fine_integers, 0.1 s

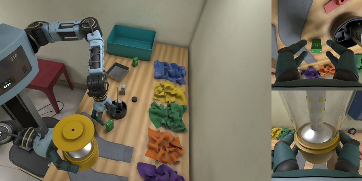R 583 -180 277, 93 25 -26, 26 -97 -1, 97, tips 19 -56 131, 19 58 131, -19 57 132, -19 -56 131. L 531 66 84, 16 -6 -98, 30 95 0, 49, tips 19 32 131, 19 -33 131, -19 -35 131, -19 35 131. Base. Camera 796 -346 847, -19 63 -75, 92 38 8
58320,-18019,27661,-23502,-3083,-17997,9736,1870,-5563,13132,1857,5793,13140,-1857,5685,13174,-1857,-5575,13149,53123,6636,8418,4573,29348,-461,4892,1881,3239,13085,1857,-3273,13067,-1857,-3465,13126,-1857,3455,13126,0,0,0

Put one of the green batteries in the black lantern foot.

58318,-18009,27709,-23502,-3089,-18004,8264,1898,-2069,13129,1957,1092,12941,-1757,1483,12975,-1757,-1376,12949,53510,6528,6560,4572,29341,-461,4897,1884,3229,13083,1857,-3288,13072,-1857,-3466,13120,-1857,3456,13120,9,1,-3
